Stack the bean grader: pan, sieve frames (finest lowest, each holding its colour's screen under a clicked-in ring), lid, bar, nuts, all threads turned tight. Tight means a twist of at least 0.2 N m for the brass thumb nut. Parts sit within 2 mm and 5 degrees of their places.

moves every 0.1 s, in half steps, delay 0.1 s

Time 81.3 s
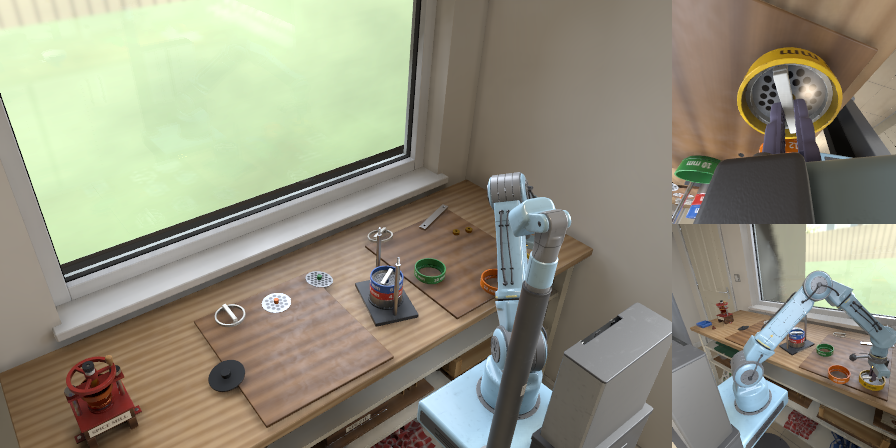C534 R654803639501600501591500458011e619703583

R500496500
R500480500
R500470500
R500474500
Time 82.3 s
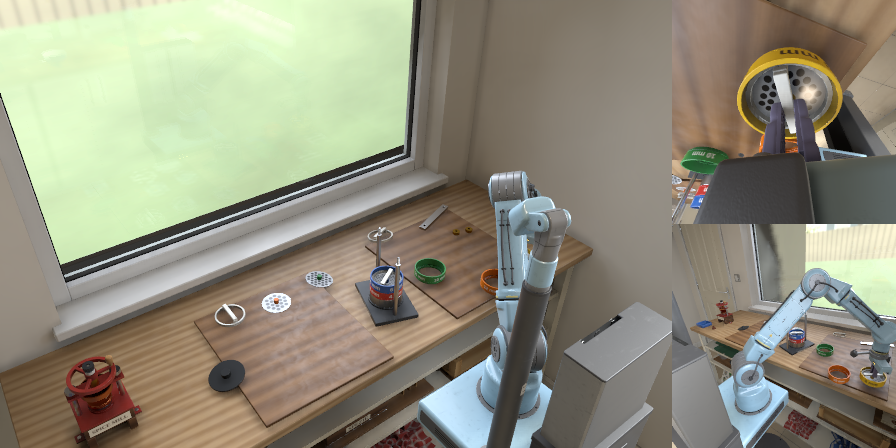C534 R654798639500600500591500459011e619701581

R466470488
R442456478
R423456470e450462453
R411460464
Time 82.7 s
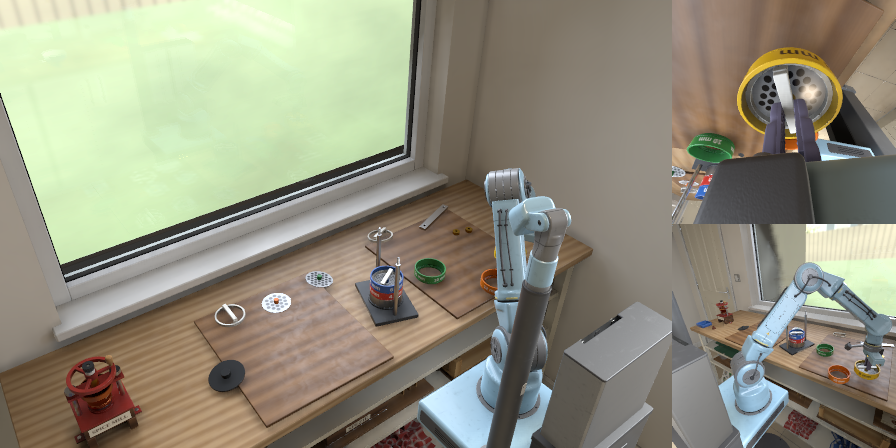C534 R645791636500600500591500459011e615696575

R406468465
R404470464
R405472462
R405472462
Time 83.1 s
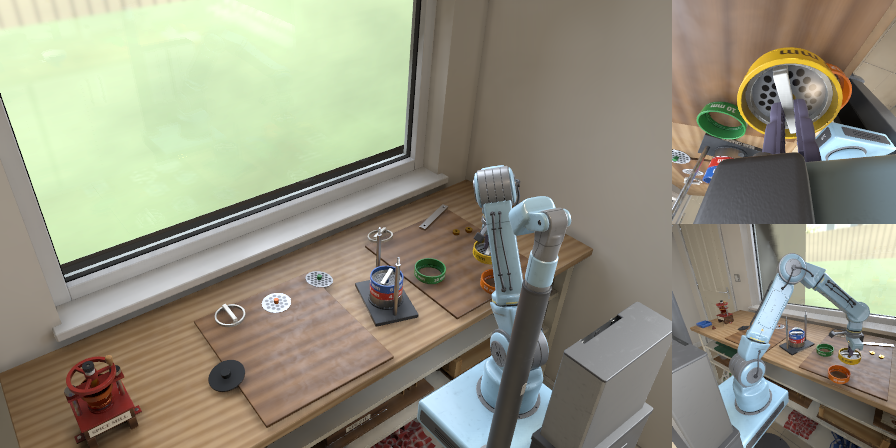C534 R624784628500600500591500458011e604689564

R406472465
R404472464
R405472462
R407472463
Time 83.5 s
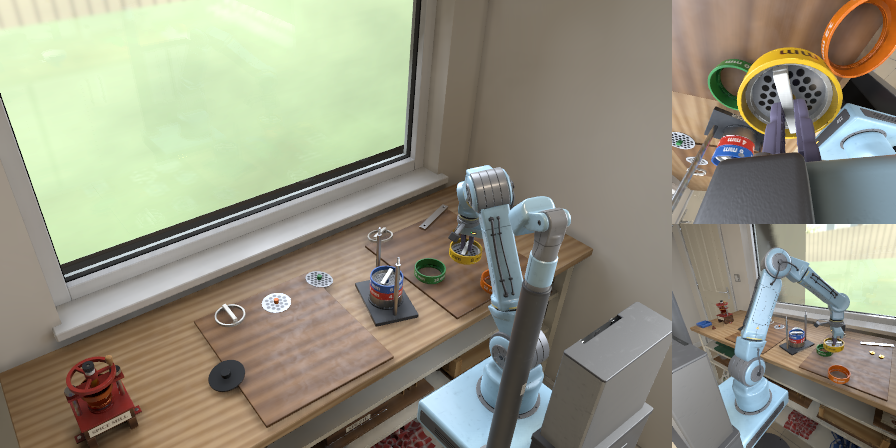C534 R603777620500600500591500458011e597683552

R403470462
R404472464498500499500
R404472464
R402472464
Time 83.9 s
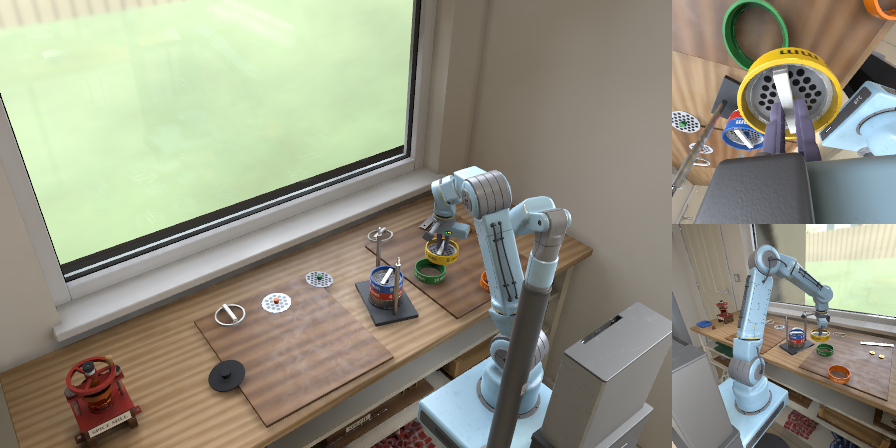C534 R582771612500600500591500458011e592680542

R407474463
R406482465
R404496464
R416520468
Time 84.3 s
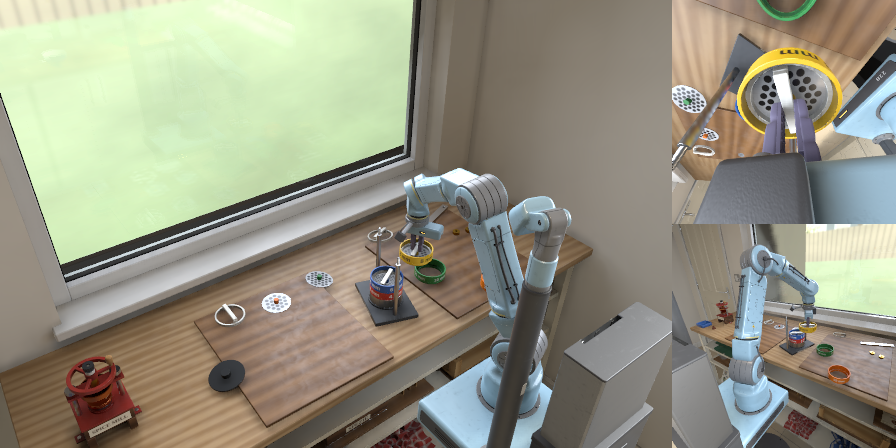C534 R560766604500600500591500458011e588680536

R435538474
R460540486
R481532494
R494518498
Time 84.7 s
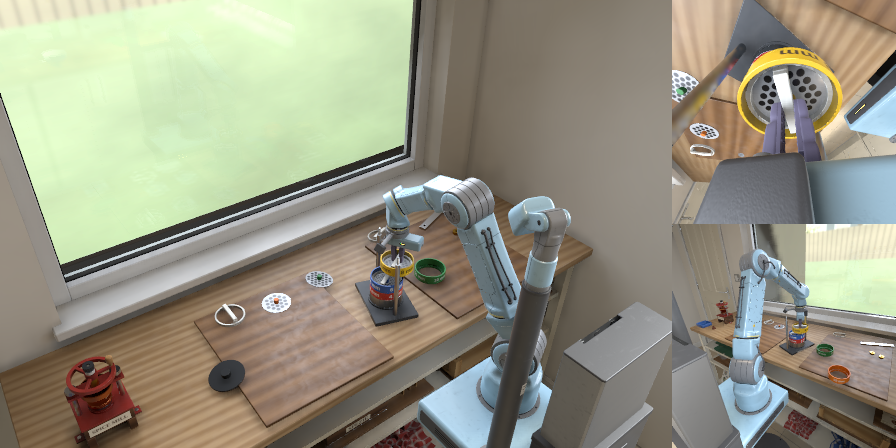C534 R548774600500600500591500458011e581682536

R499506498
hold
hold
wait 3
R485500495e487504494
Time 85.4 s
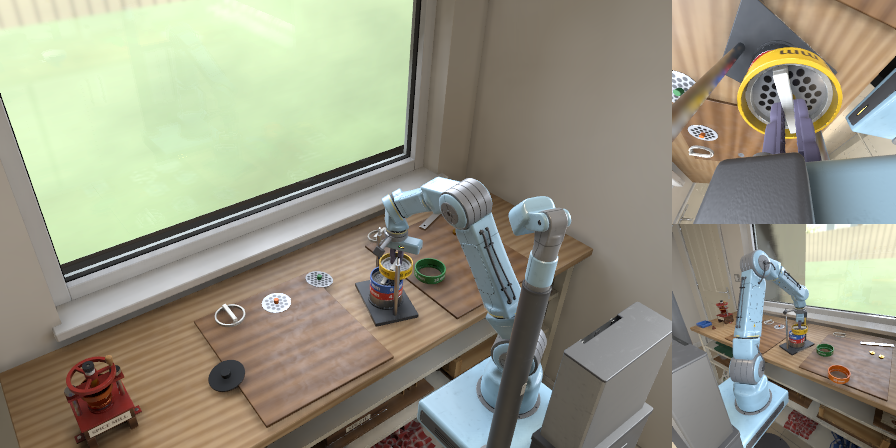C534 R548775599500600500591500458011e579683536

R469502491
R469504491
R479506494
R487506496
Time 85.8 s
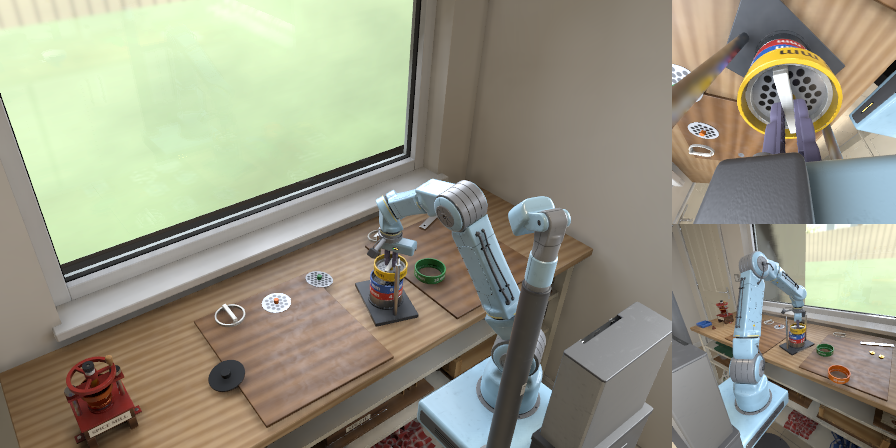C534 R543776598500600500591500458011e576684535

R492508498
R496508499
R498510499
R500514500
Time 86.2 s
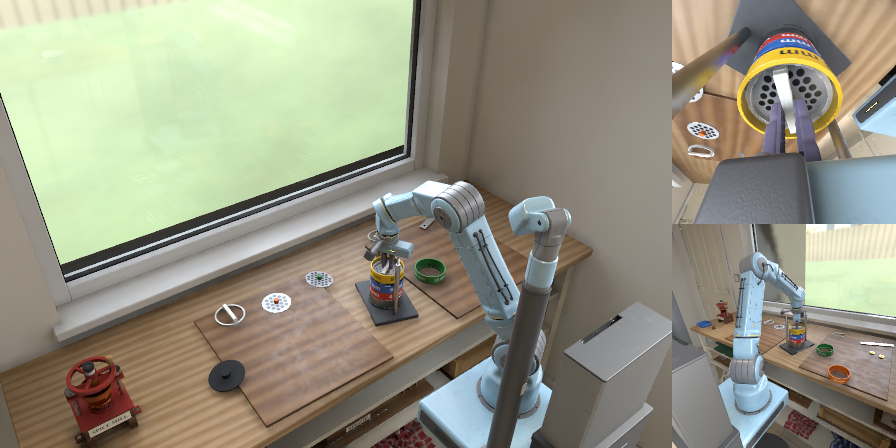C534 R541778597500600500591500458011e575685536

R500516500
R500510500
hold
hold
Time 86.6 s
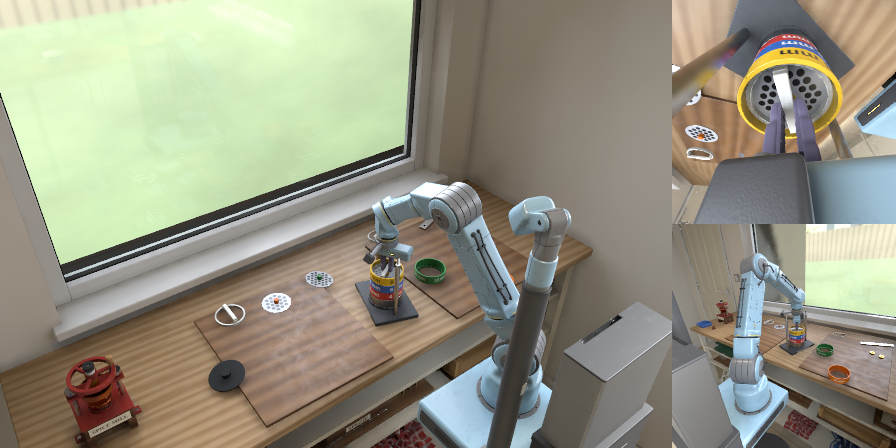C534 R541780597500600500591500458011e574686536

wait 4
R500500500
R500500500500500500511
hold
hold
hold
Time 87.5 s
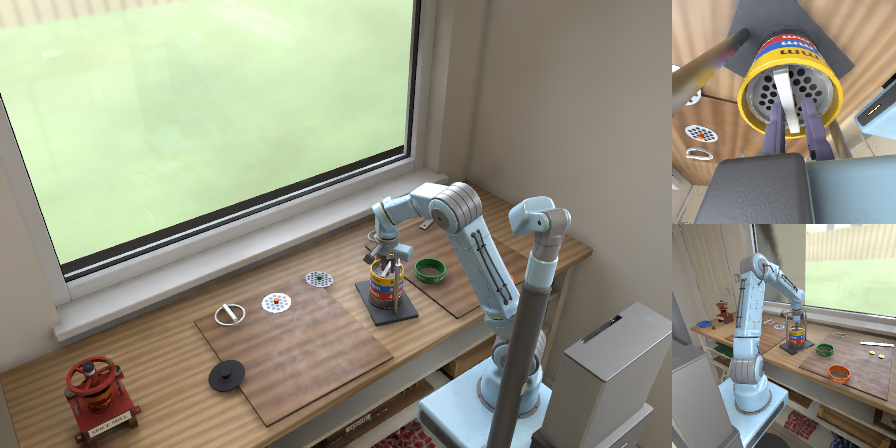C534 R541780597500600500591500459022e574686536

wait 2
R500498500
R498494501
R495478503
R493460504500500500504
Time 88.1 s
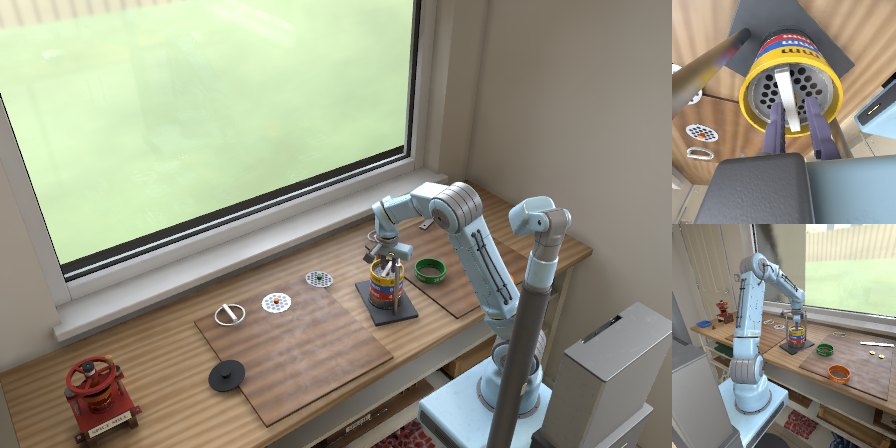C534 R540779598500600500591500458022e574686536

R481444509
R464440516
R439458527
R420484536
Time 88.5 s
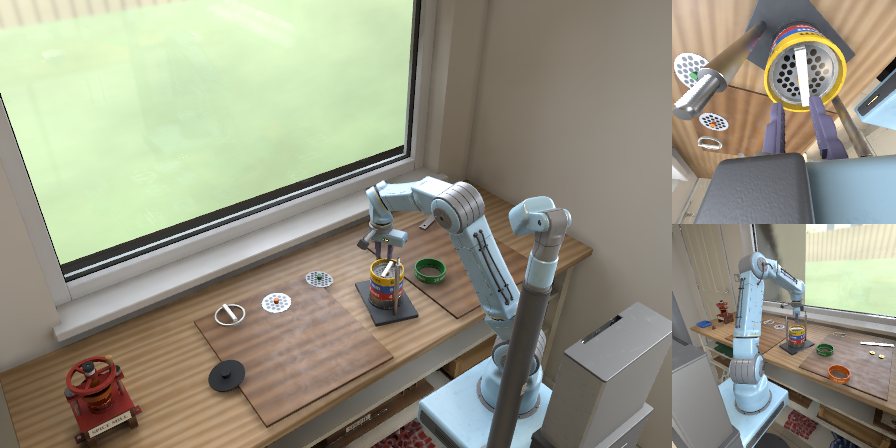C534 R535767600500600501591500458026e575685535

R412518540
R417540539
R421556539
R424564535
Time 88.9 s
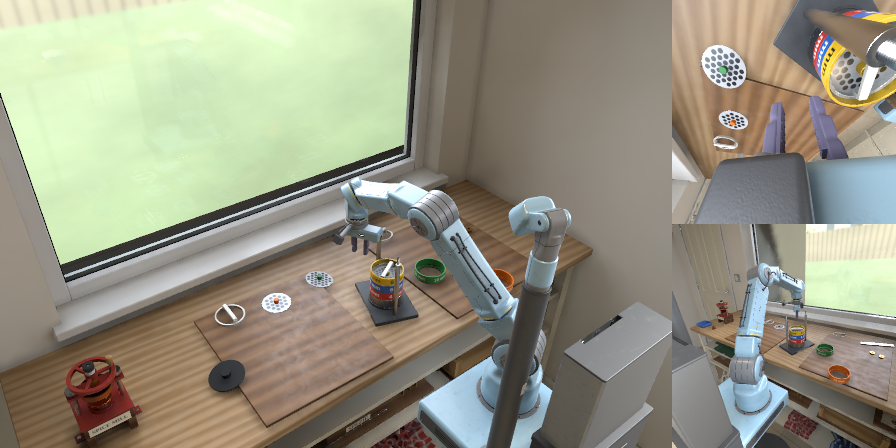C534 R516772609500600500591500459026e563695543

R429566535
R427568534
R429568535
R429566533
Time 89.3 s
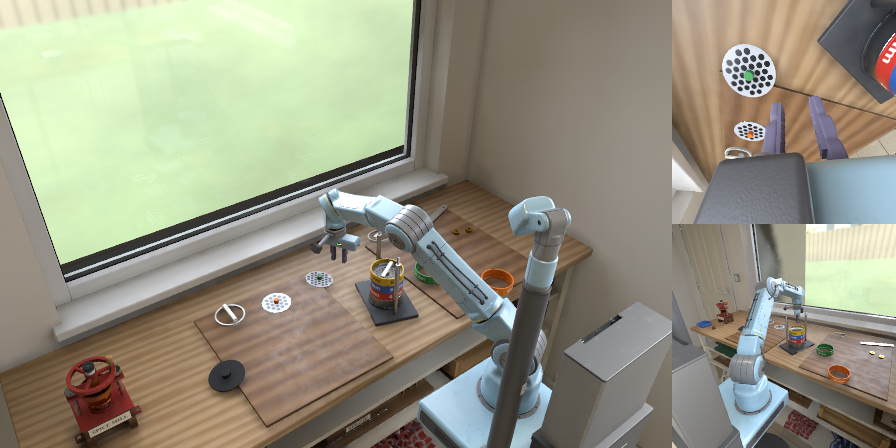C534 R500786616501600500591500459026e550712552

R434566530
R444564527
R463550518
R482534511
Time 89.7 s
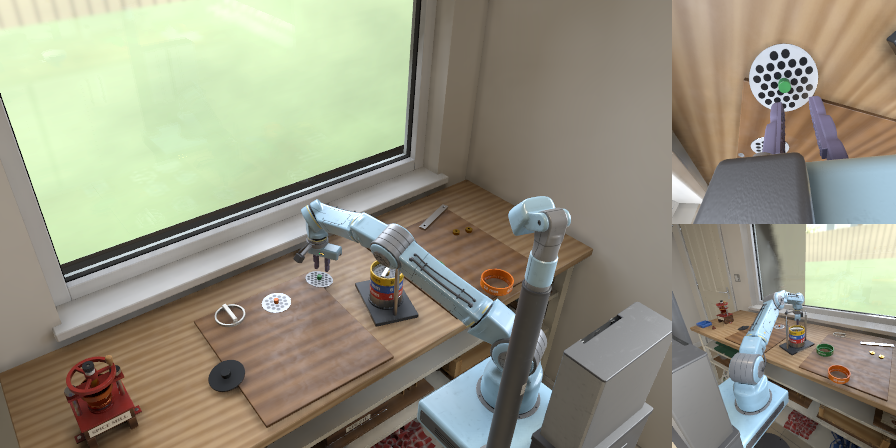C534 R487800622500600500591500459026e542732562

R494518505
hold
hold
hold
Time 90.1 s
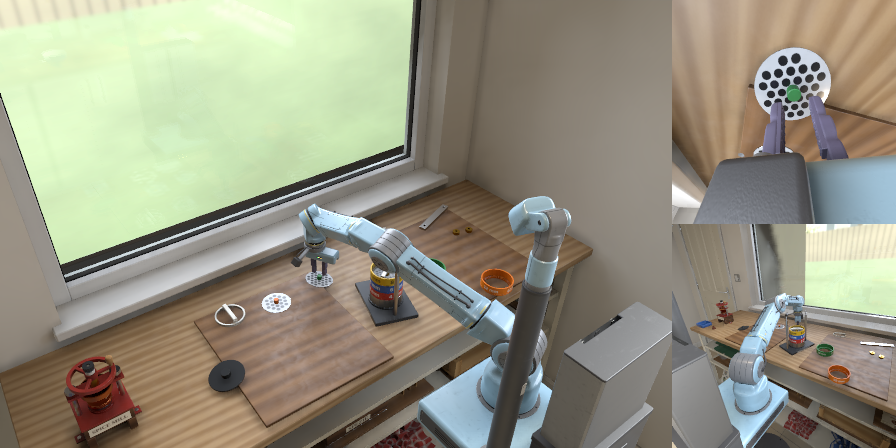C534 R486803623500600500591500459026e540738564

hold
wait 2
R500500500494502505500
R502500501490502512500
R504502501488500517500
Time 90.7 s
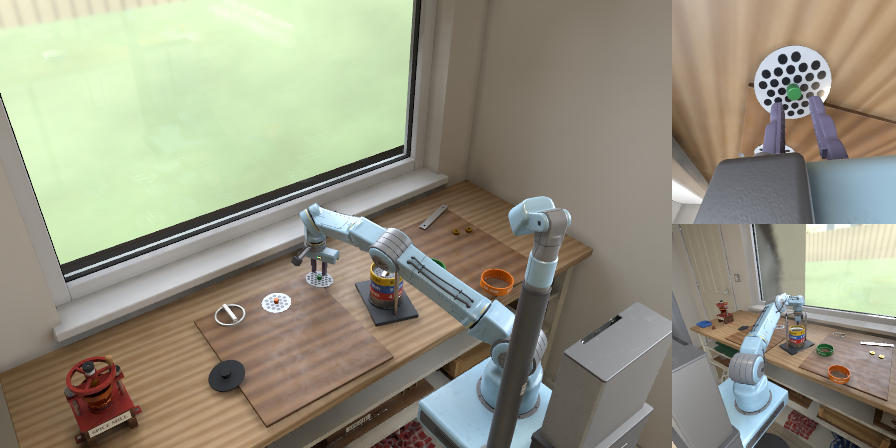C534 R486803623497600498591501458026e541737564

R504506499488500519500
R502512499491500514500
R500516500496500507500
R498524499
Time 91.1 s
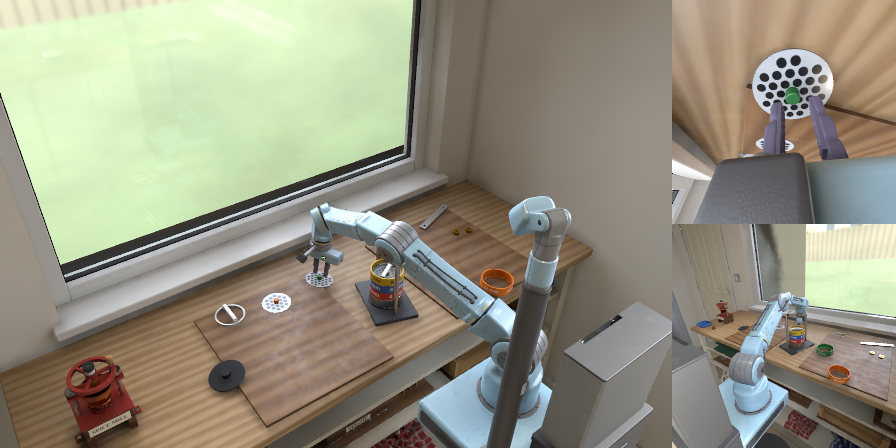C534 R487805623486599491590509457026e545734567

R499528502498500501474
R500518500
R502506499500500500500
hold
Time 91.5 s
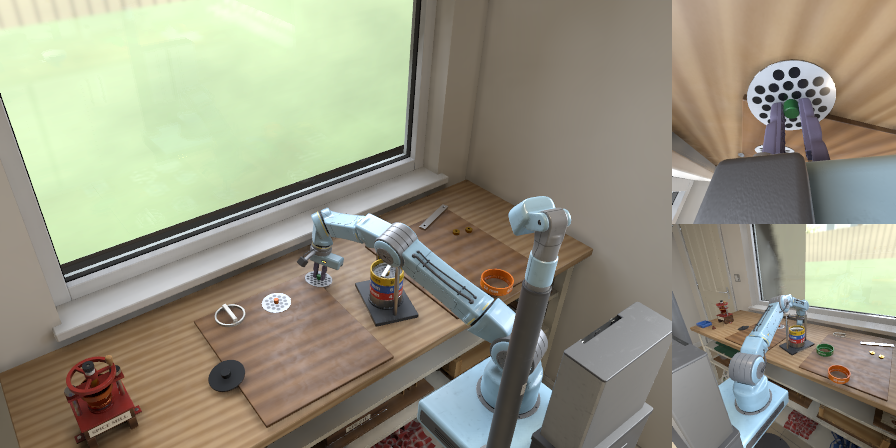C534 R487809623485598490590509457015e545736568

hold
hold
R500478500
R503456503
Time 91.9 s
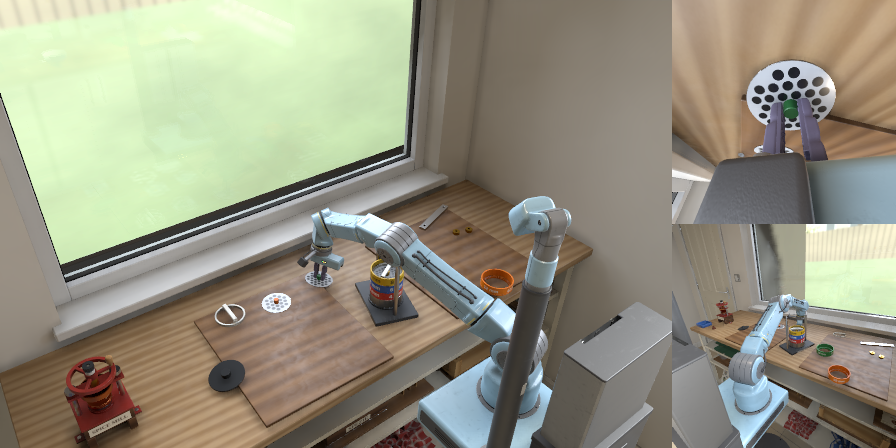C534 R487809623485598490590509457014e545736568

R518448516
R536458534501502498500
R557472553503506497500
R576484565503508497500
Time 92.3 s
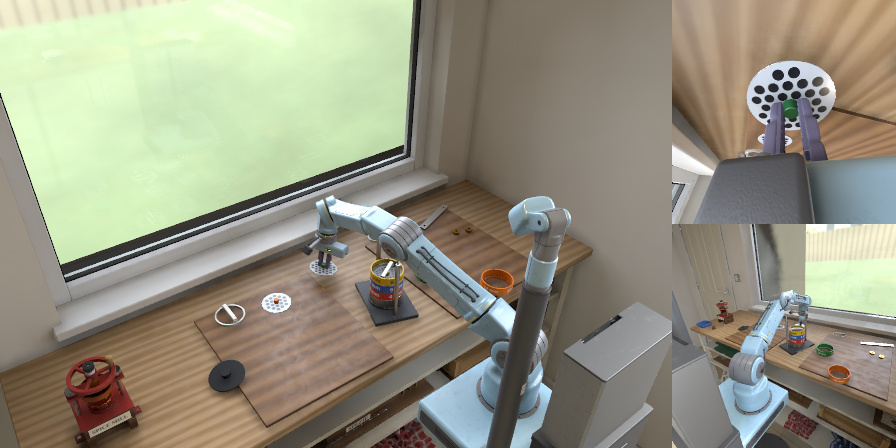C534 R492799628486599491590509456014e548732569

R588492569503508497500
R594494562502508494500
R595492550502508494500
R600492541504508495500
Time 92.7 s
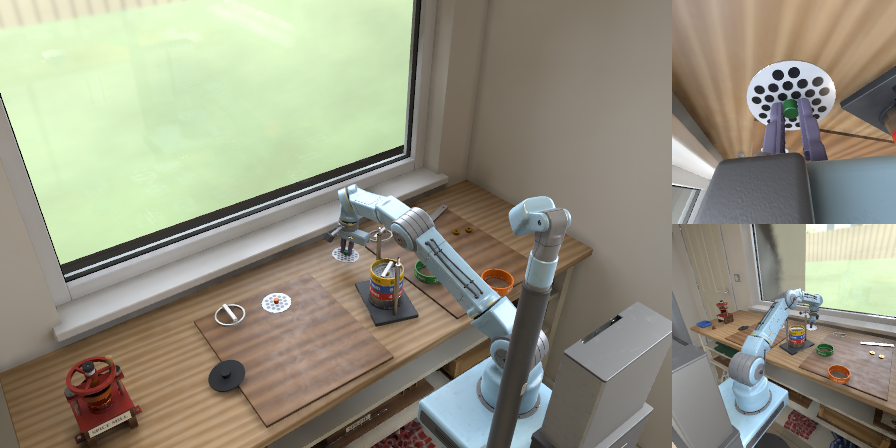C534 R512797642489599493587506451014e556728575

R606492530504508495500
R609490519504508495500e535454494
R608492504502508494500
R607490491502510492500
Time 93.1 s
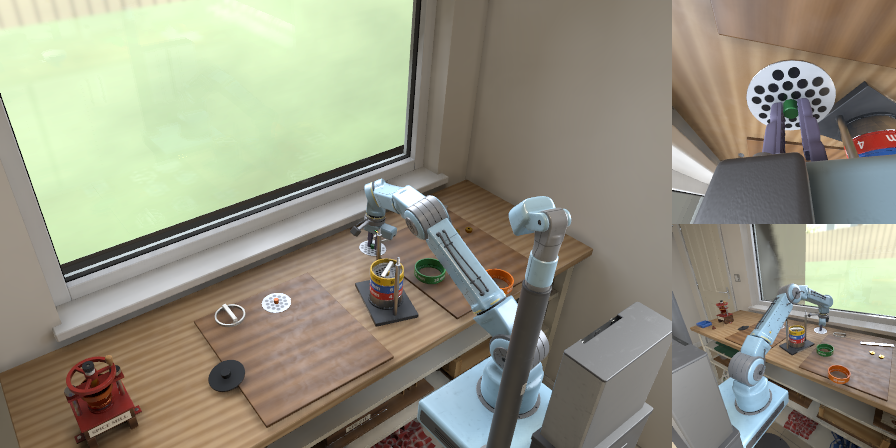C534 R535795647492600497584505446014e565719576

R610492477502510492500
R604494467502508494500
R601498456502508494500
R599500451502508494500
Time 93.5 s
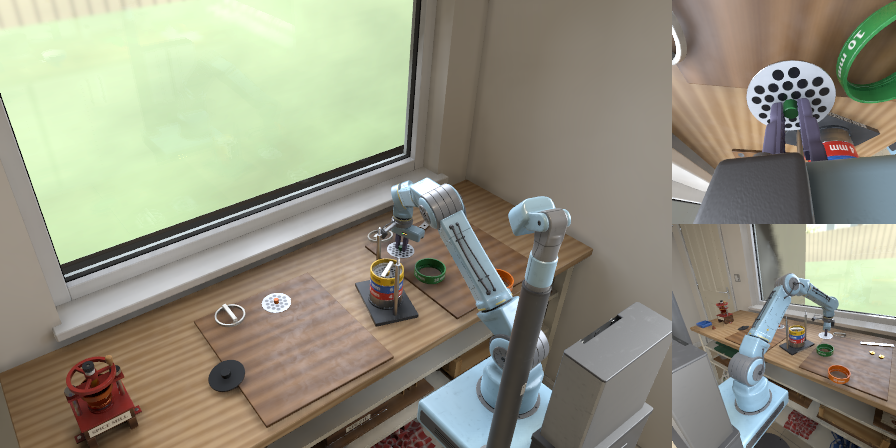C534 R559794642496600499580502441014e573707571

R590502444502506494500
R580506445501506496500
R552514460
R528520477499502498500
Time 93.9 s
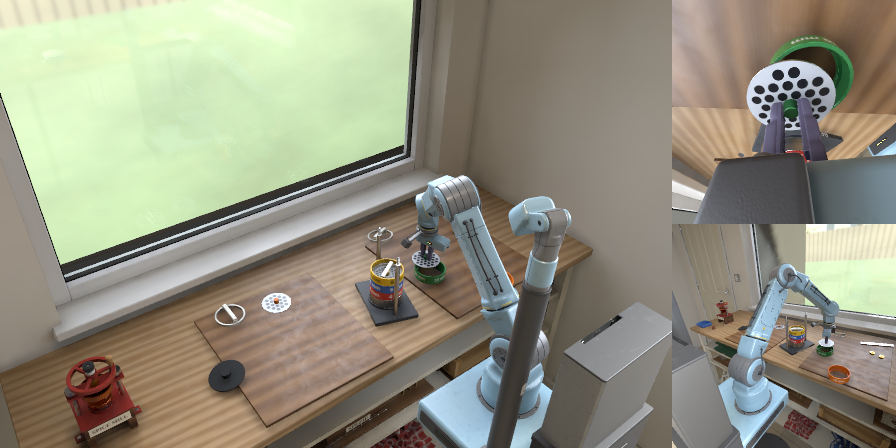C534 R577795630499600500577501436014e580696564

R511514491
hold
R500500500
hold
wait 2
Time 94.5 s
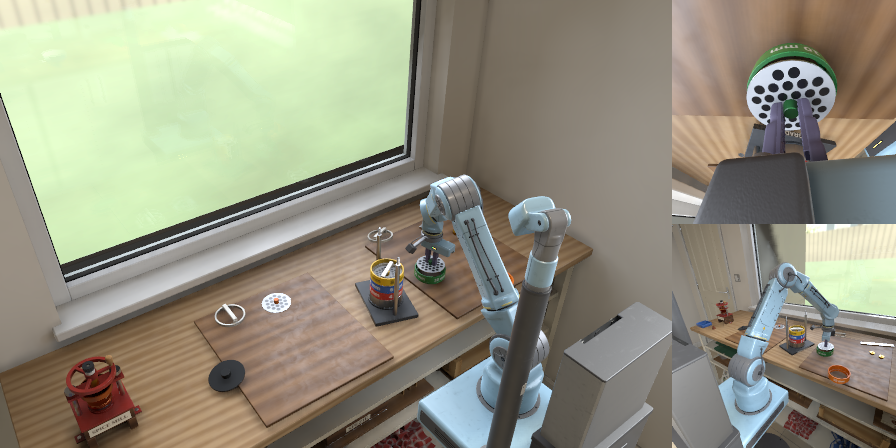C534 R580797628500600500577500436014e581696563

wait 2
R499508498
R497518495
R499530498
R500536500
R500534500
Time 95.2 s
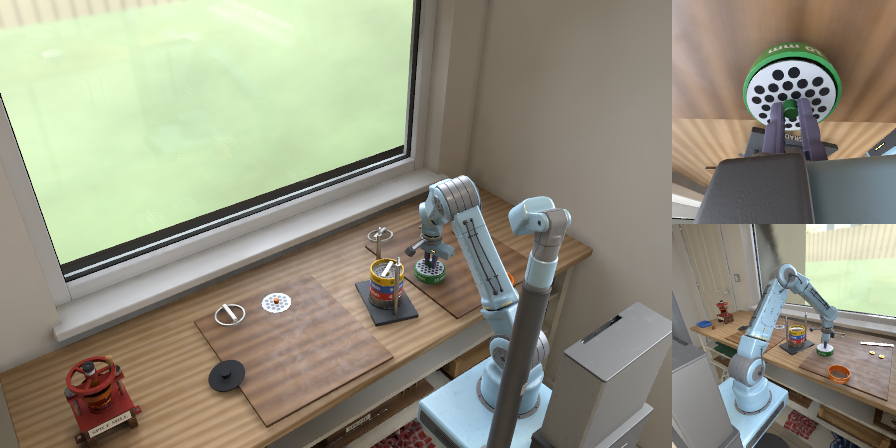C534 R579801627500600500577500436014e580697565

R500524500
R500512500
hold
hold
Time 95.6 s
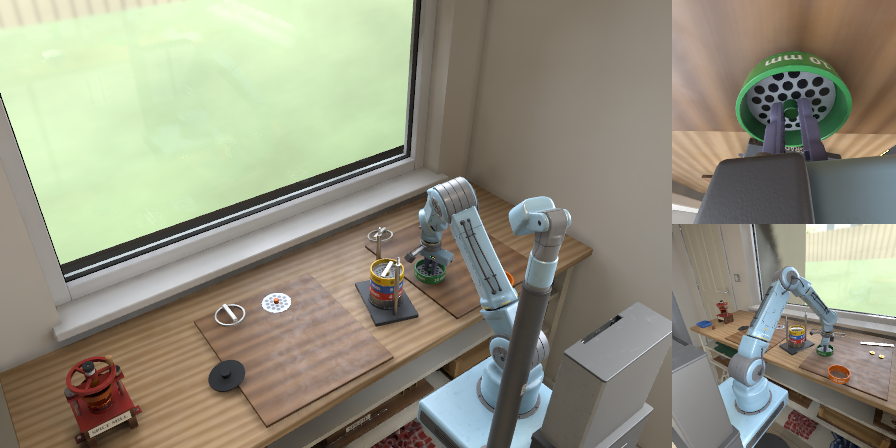C534 R579806627500600500577500436014e580699567

R498502501
R498500501500500500511
hold
R500500500
hold
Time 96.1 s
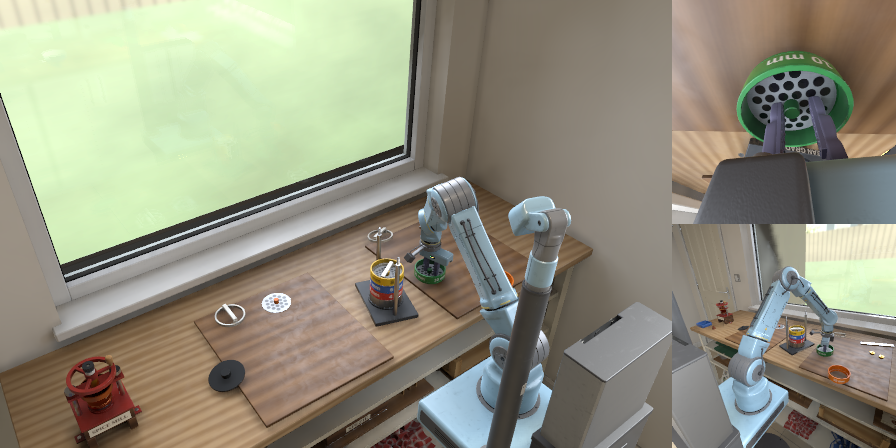C534 R579806628500600500577500436026e579700567

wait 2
R498498499
R498494501
R498476501
R499458504500496500497
R492452512498478501500
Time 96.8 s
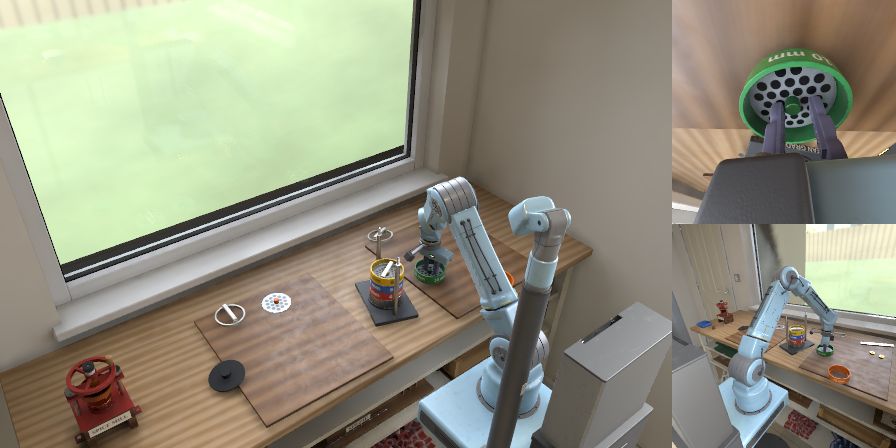C534 R579804628500600500577500436026e580699566

R484460524495458503500
R477476535493438502500
R473492542493424502500
R471500546491420503500
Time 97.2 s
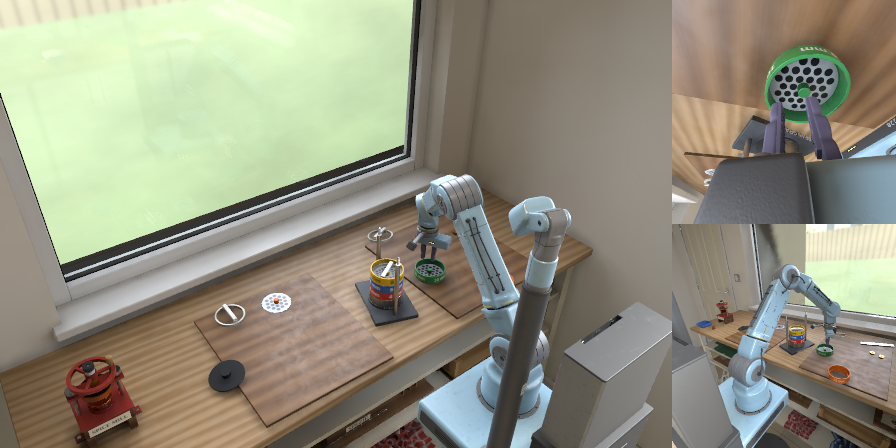C534 R576795633499600496592499462023e583698567

R472500544491420501500
R472500544492418500500
R471502546492418500500
R473504546492420498500
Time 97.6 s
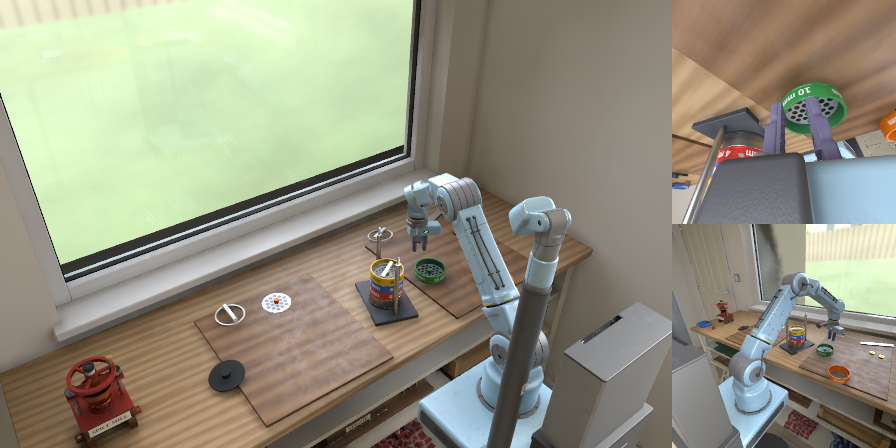C534 R569795642503599490597499523023e585706577

R473504546493418496500
R471504546494420494500
R475502547494420494500
R475502547496420493500
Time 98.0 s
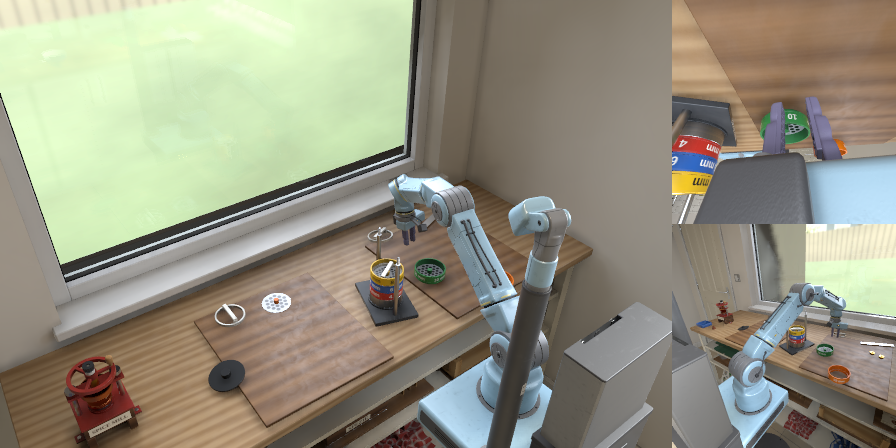C534 R563796653514598489566500575023e583718586

R473502548498420493500
R473504548499420491500
R473504548499420491500
R473502548500422492500
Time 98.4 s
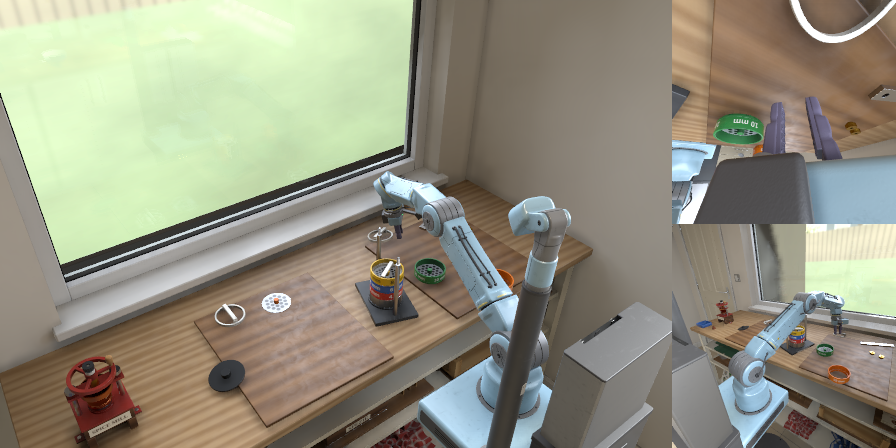C534 R558796663524597497512500599023e578730592

R472504550502420492500
R472504550504420493500
R470502549506422494500
R471504548506426494500
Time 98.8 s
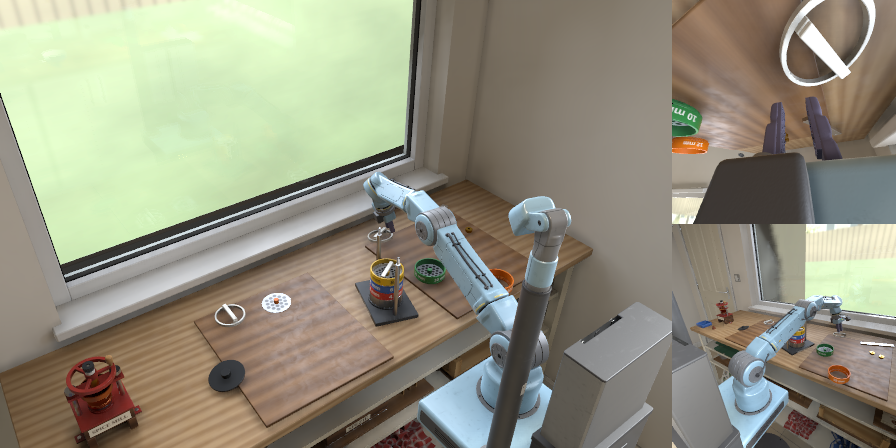C534 R552797674527595514454500589023e575739594

R473510546506430494500
R479518535506448495500
R487520521504468499500
R493512508502484501500
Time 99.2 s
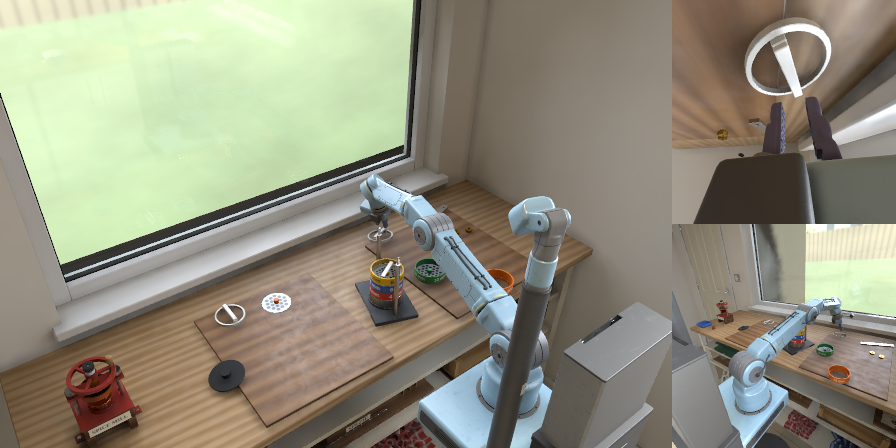C534 R546799683521593530417500556023e574745596

hold
R498500499
hold
hold
hold
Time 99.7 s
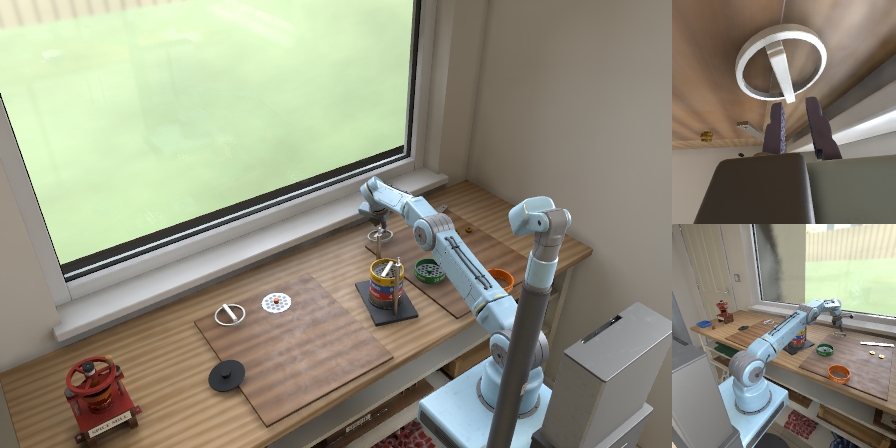C534 R545801684519593532414500550023e575745596

hold
R495492496501500496500
R488486490502500492500
R480480483504498489500
R478478483505498485500
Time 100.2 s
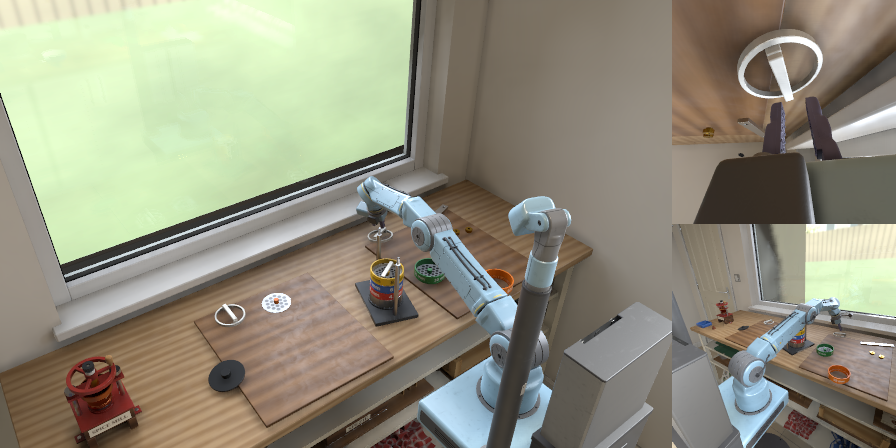C534 R544799683522592534414502550023e573745595

R479482485505500489500
R488490490504500493500
hold
R498500499
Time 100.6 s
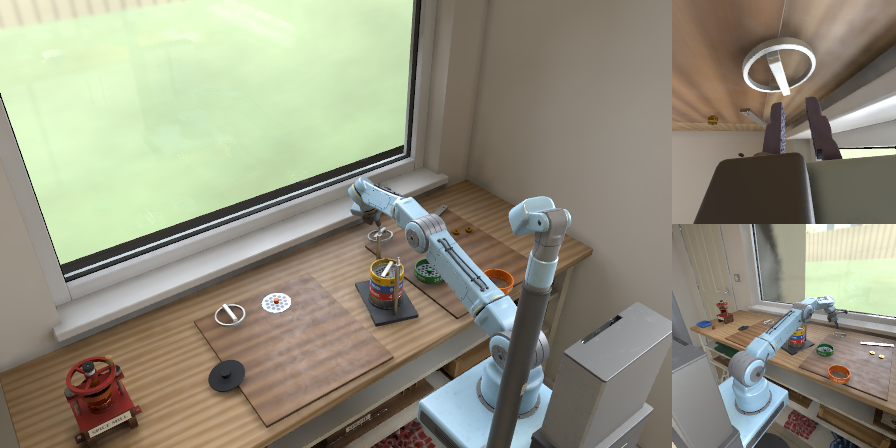C534 R540795680528589537413507550023e568743592

hold
hold
hold
B500491500
B500477500
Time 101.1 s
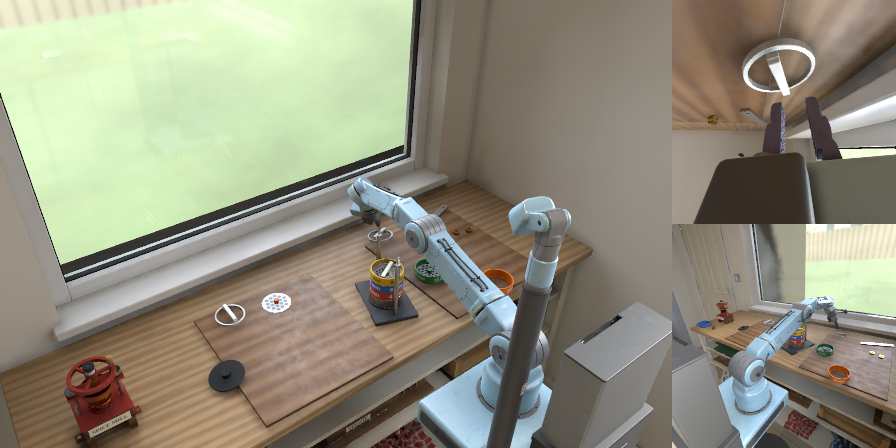C534 R540795680528589537413507550023e568743592

B500466500
B500464500
B500474500
hold
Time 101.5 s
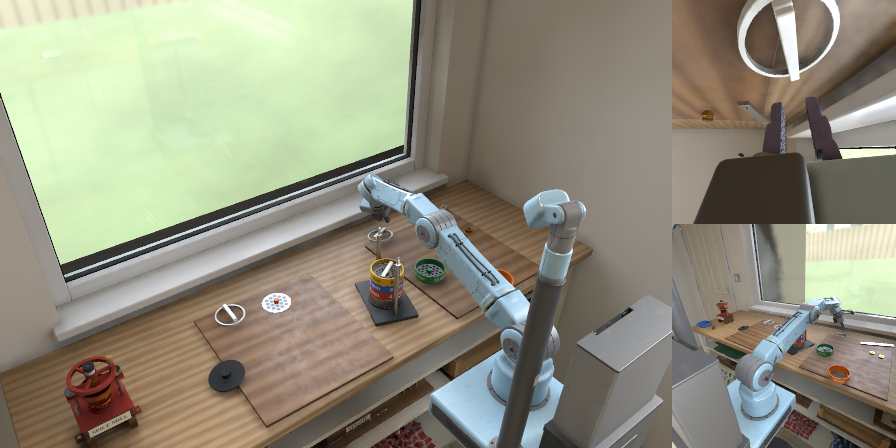C534 R550795687528589537413507550023e578743599

hold
hold
hold
hold
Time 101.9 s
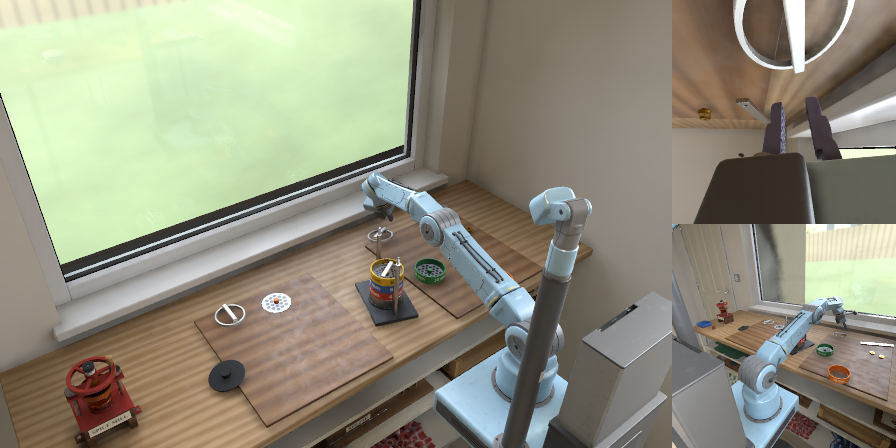C534 R552795688528589537413507549023e580743600

R494504494501500496500
R485506489503500490500
R474512482505498485500
R471516479507498483500
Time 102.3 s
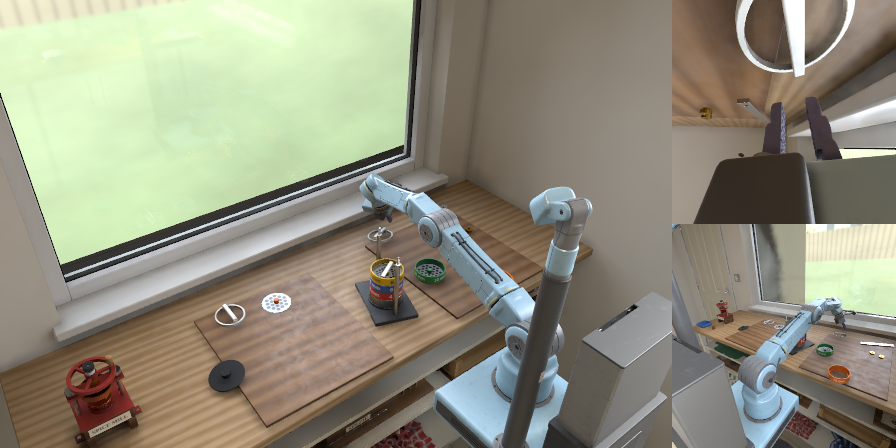C534 R550796687531587537414510550023e578744599

R477514480506498487500
R485512489503498490500
R495506496502500494500
hold
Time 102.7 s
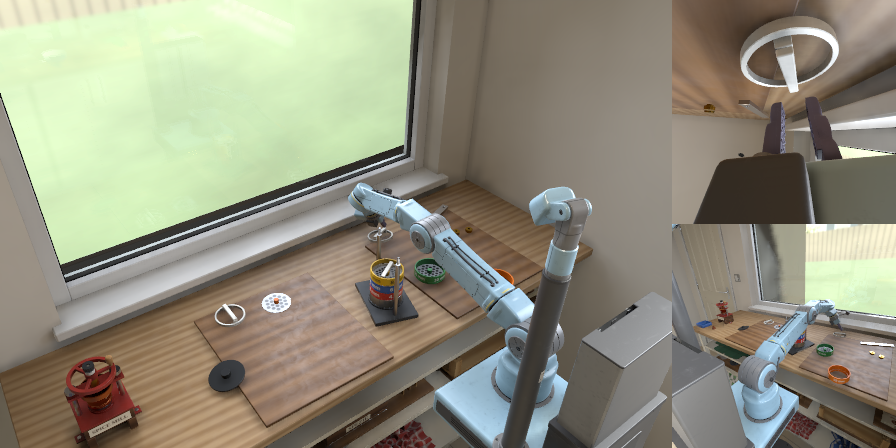C534 R546799684539582541414516549023e572747596

hold
hold
hold
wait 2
R497504497
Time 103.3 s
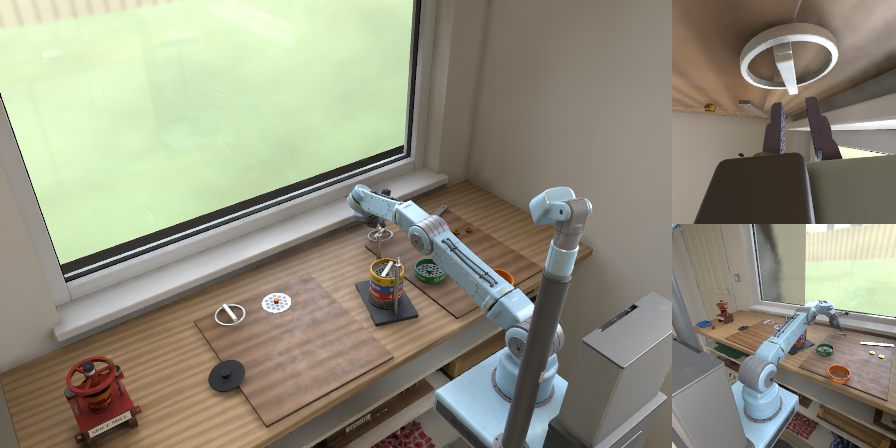C534 R545799684540582541414517549023e571748596

R493510496502498501500
R495516496
R501518496
R503520497
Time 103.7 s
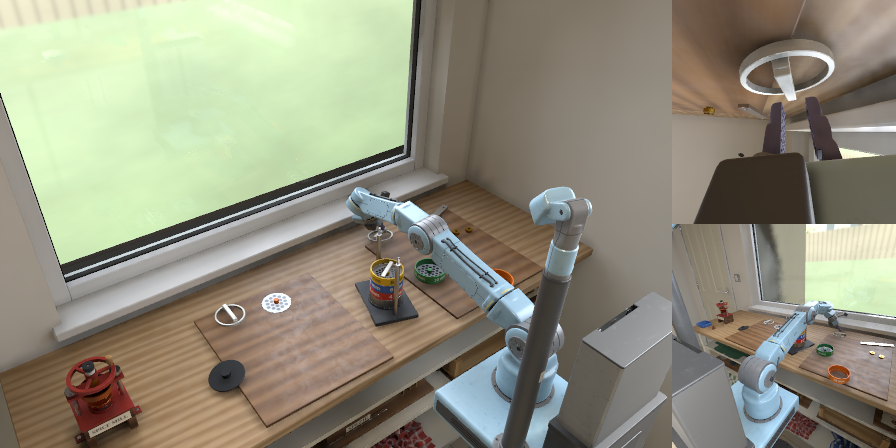C534 R544802683539581543414516548023e571747595

R502518499500500500478
R499512502
R498506501
R496502501
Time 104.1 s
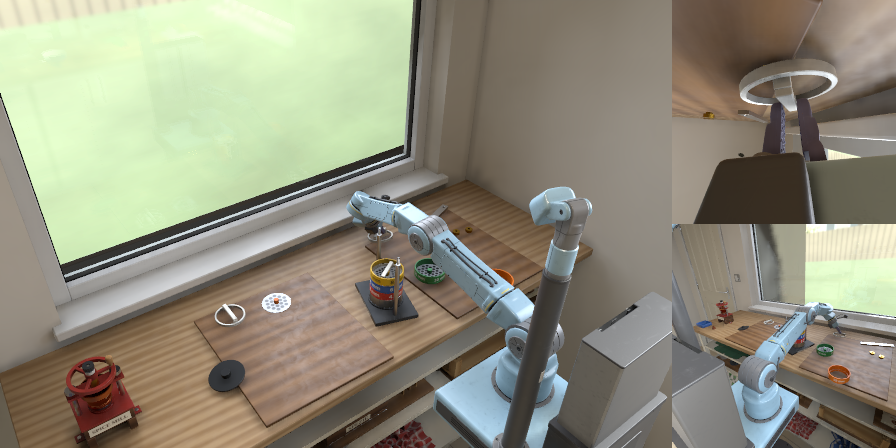C534 R545805683539581542414516548012e571747596

hold
hold
R500500500
hold
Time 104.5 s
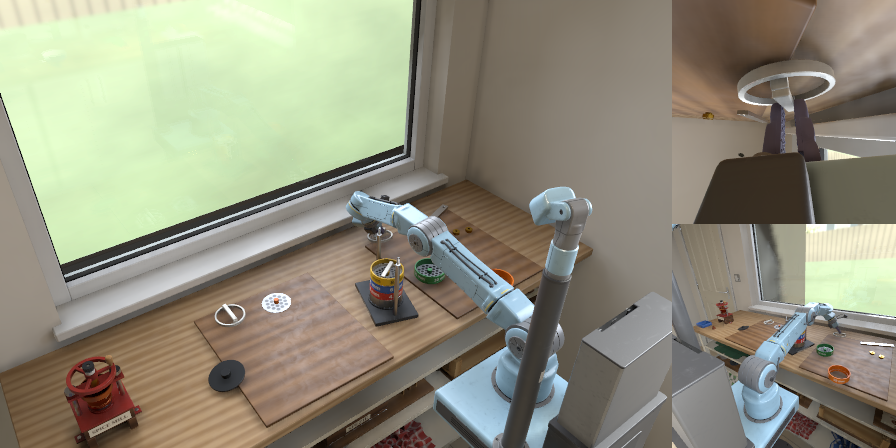C534 R544805683539581543414516548011e571748596

hold
R500482500
R502464499
R512454495502500501500
R522458488504498501500
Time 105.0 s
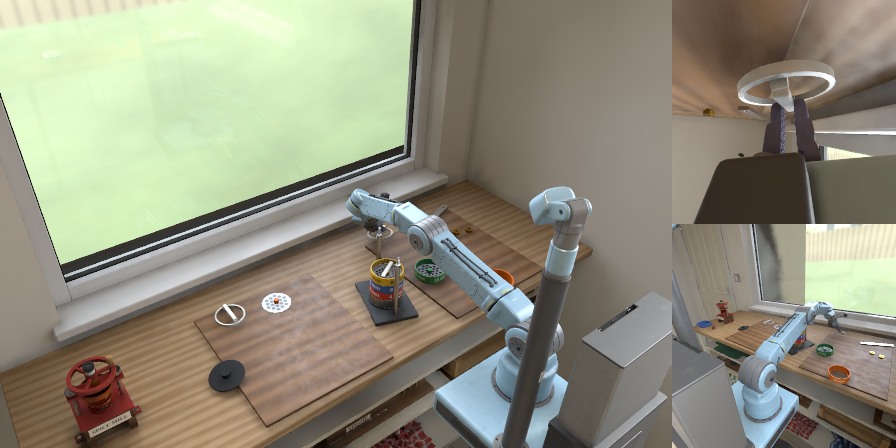C534 R544801683539581543414516548010e571746595

R533476481505498504500
R541494475507498504500
R546506474507498504500
R553506470509496505500
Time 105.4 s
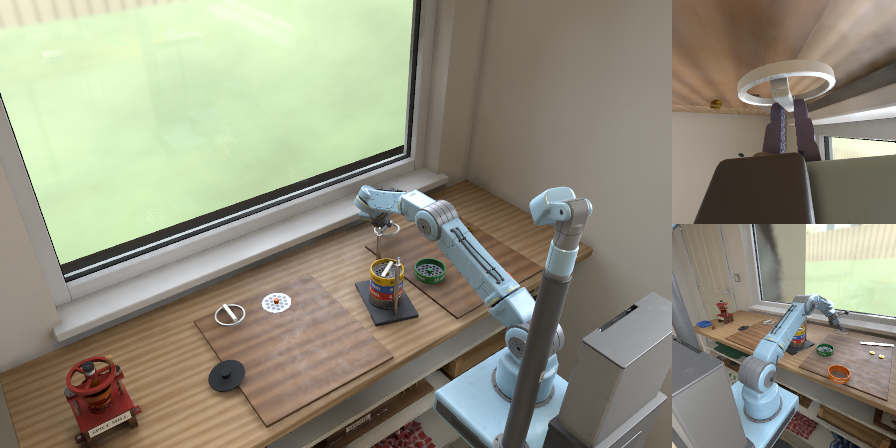C534 R551796679537580546413513548010e576730591

R561508466510496507500
R566512464510496507500
R568516462508496507500
R559516466508498507500
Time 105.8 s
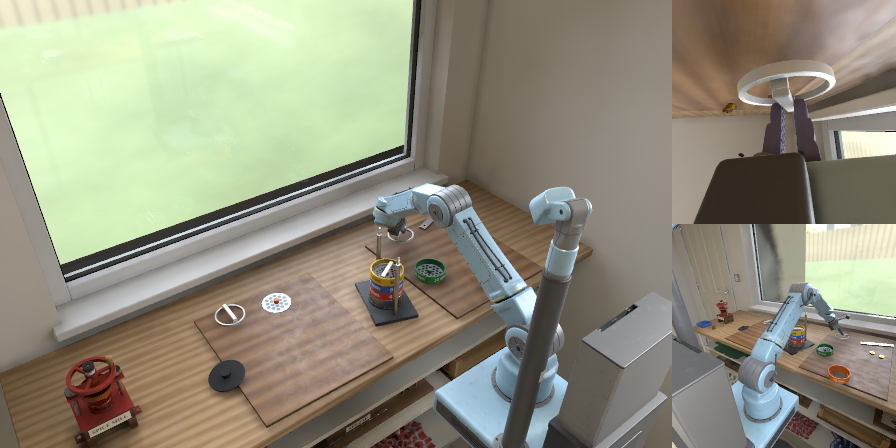C534 R564798672532578553411505546010e582714584

R541514475507498504500
R521510486
R510506495
hold
